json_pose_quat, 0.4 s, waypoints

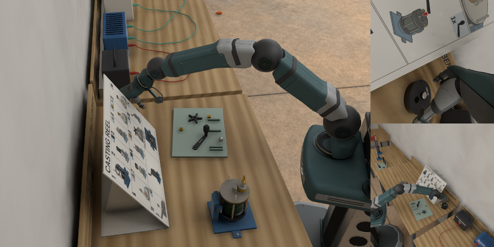R 801 -11 48, 15 -32 -93, 91 42 0, 68, tips 16 -10 124, 15 102 125, 6 44 74. Base. Camera 339 1039 969, 17 -73 -66, -97 -23 0
{"arm": {"position": [0.801, -0.011, 0.048], "rotation": [0.153, 0.529, 0.829, -0.098], "gripper": 0.068, "thumb": [0.016, -0.010, 0.124], "index": [0.015, 0.102, 0.125], "middle": [0.006, 0.044, 0.074]}, "base": [0.000, 0.000, 0.000]}

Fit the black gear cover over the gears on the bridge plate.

{"arm": {"position": [0.801, -0.011, 0.024], "rotation": [0.159, 0.523, 0.832, -0.098], "thumb": [0.016, -0.011, 0.124], "index": [0.015, 0.104, 0.125], "middle": [0.006, 0.044, 0.073]}}
